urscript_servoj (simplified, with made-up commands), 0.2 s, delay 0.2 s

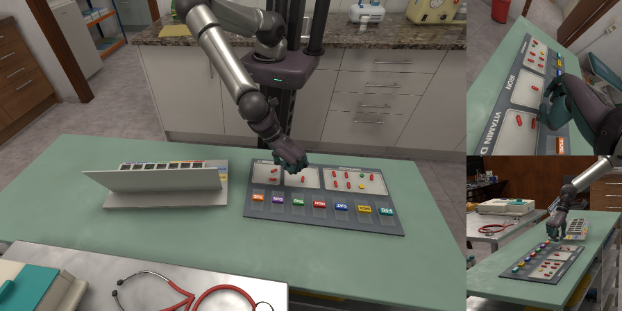R joints 21 68 59 96 -31 33 -60, 479 261 864, 0 0 -100, -10 100 0, 7, tips 18 31 107, 18 63 108, 6 43 74, -10 40 66, -21 39 60. Torso joints 706. Base. Camera 988 385 1414, -61 -38 -69, -50 87 -4
servoj([0.3669, 1.1869, 1.0310, 1.6706, -0.5344, 0.5735, -1.0530])
rq_move(237)
set_thumb([0.018, 0.031, 0.107])
set_index([0.018, 0.063, 0.108])
set_middle([0.006, 0.043, 0.074])
set_ring([-0.010, 0.040, 0.066])
set_little([-0.021, 0.039, 0.060])
set_torso([0.706])
set_base([0.000, 0.000, 0.0000])

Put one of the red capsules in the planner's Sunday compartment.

servoj([0.2410, 1.2148, 1.0099, 1.6398, -0.5455, 0.5470, -1.0302])
set_middle([0.006, 0.044, 0.074])
set_ring([-0.010, 0.041, 0.066])
set_base([0.000, 0.000, -0.0001])
